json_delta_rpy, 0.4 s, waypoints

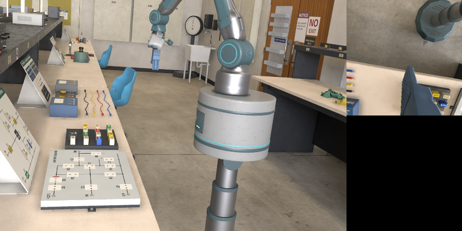R 346 -339 337, 0 1 -100, 0 100 1, 90. Base. Camera 527 1646 597, -14 -96 -24, -99 12 9

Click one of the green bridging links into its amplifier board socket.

{"arm": {"position": {"x": 0.3, "y": 6.4, "z": 2.3}, "rotation": {"roll": -0.3, "pitch": 0.0, "yaw": 0.0}}, "base": {"forward": 11.0, "left": 83.1, "turn_left": -0.1}}
